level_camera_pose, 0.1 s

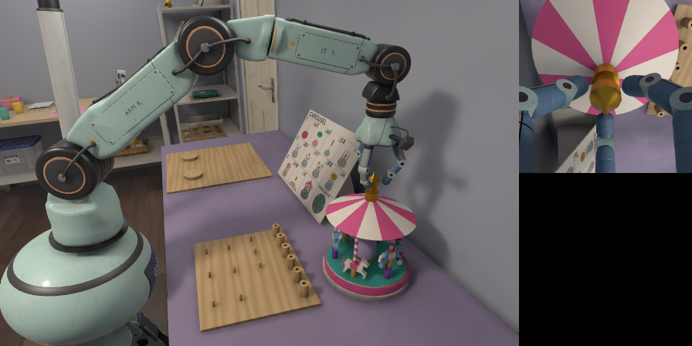R 242 348 687, -1 100 0, -97 -1 22, 36, tips 0 -26 146, 22 13 146, -23 13 146. Base. Camera 616, -2 42 91, 100 5 0
R561587422499600500403499522036t500500500i500500500m500500500 B500500500

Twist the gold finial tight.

R561587422499600500401499512036
